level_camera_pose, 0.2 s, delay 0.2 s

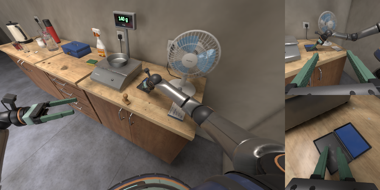R 21 525 597, -22 75 62, 94 -1 34, 22. L -289 343 272, 93 7 36, 37 -24 -90, 80. Camera 1413, 0 72 70, 100 0 0
R505631399478575562594499534022 L428586318593507536537476410080

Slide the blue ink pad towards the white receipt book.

R506633379479577561594499534022
